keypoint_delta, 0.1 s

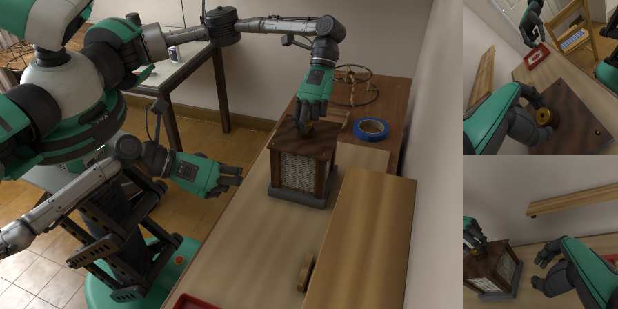R -53 500 559, 50 64 58, 76 -1 -65, 20, tips 15 30 124, 24 64 125, 7 64 125, -10 40 66, -22 39 59. L 138 507 728, 1 100 0, 49 -1 87, 40, tips 15 -19 124, 24 -74 125, 6 -75 125, -10 -41 63, -22 -39 58. Base. Camera 1533, -6 63 77, 100 10 0

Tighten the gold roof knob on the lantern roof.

R500500501496500503503500497t500500500i500499500m500499500r500500500l500500500 L499499502471501510531500485t500500500i500500500m500500500r500500501l500500501 B500500500
